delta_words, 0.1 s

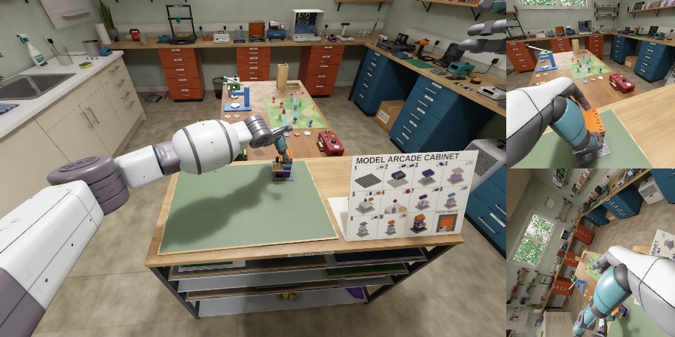R 382 52 408, -74 12 66, 65 38 66, 119, tips 21 -14 152, 30 130 154, 6 130 155. L 138 539 665, 49 87 0, -1 1 -100, 36, tips 23 -20 153, 22 -97 155, 9 -56 78. Camera 670, 0 69 73, 100 0 0

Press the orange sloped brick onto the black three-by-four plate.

R down 1 away 1 tipaway 0 L down 11 tipaway 0 close 15t503464492i504534492m500500500
